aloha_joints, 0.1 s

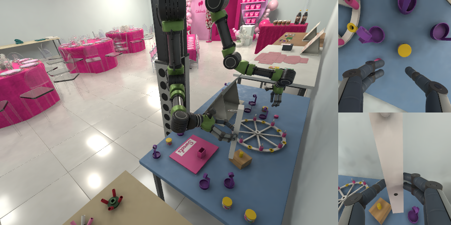R joints 51 -11 101 78 -106 5, 464 -333 265, 93 25 -26, 26 -97 0, 30, tips 0 -24 144, 12 23 146, -12 23 146. L joints 7 15 69 -37 -99 -69, 513 340 92, 0 0 -100, -49 87 0, 44, tips 0 31 146, 12 -30 146, -12 -30 146. Torso joints 721. Base. Camera 620 -884 740, -57 61 -55, 77 64 -9
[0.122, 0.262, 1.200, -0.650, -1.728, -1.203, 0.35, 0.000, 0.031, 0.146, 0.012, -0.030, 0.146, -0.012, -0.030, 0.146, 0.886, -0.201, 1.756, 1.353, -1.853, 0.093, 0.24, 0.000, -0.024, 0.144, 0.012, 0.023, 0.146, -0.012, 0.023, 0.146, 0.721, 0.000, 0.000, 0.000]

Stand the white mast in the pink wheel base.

[0.122, 0.262, 1.200, -0.650, -1.728, -1.203, 0.35, 0.000, 0.031, 0.146, 0.012, -0.030, 0.146, -0.012, -0.030, 0.146, 0.886, -0.200, 1.757, 1.354, -1.853, 0.094, 0.12, 0.000, -0.003, 0.136, 0.012, 0.005, 0.140, -0.012, 0.005, 0.139, 0.721, 0.000, 0.001, -0.003]
